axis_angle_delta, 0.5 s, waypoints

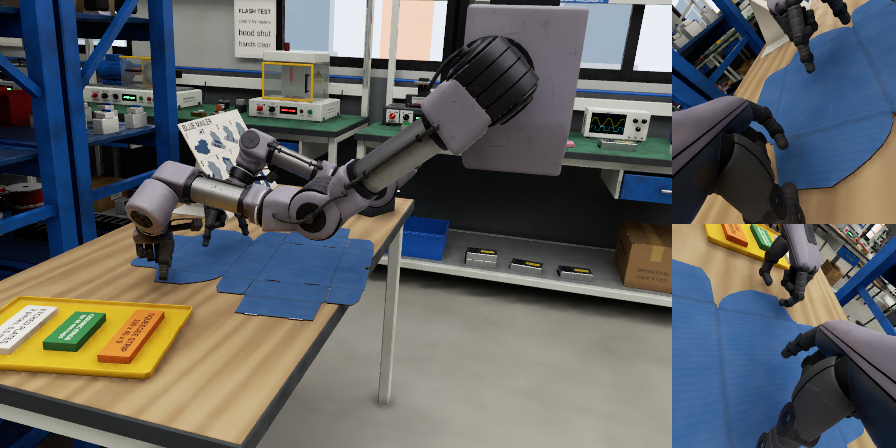R 617 -134 41, 0 0 -100, 56 83 0, 71, tips 15 -12 123, 26 105 124, 5 44 74, -11 40 67, -27 38 59. L 663 67 19, 5 -9 -99, -51 85 -10, 24, tips 15 -21 108, 23 -75 115, 5 -44 73, -11 -40 65, -27 -38 58. Base. Camera 53 1065 498, 22 -93 -30, -97 -24 4

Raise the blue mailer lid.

right position: -0.1 0.1 -2.9; rotation: 0.49 -0.67 -0.56 0.2; gripper: 7.1; thumb: 0.0 0.0 0.0; index: 0.0 0.0 0.0; middle: 0.0 0.0 0.1; ring: 0.0 0.0 0.1; little: 0.0 0.0 0.0
left position: 0.1 0.0 -1.0; rotation: 0.49 -0.87 0.05 0.2; gripper: 2.9; thumb: 0.0 0.5 0.0; index: 0.0 -0.1 -0.5; middle: 0.0 0.0 0.1; ring: 0.0 0.0 0.1; little: 0.0 0.0 0.1
base: 0.0 0.0 0.0
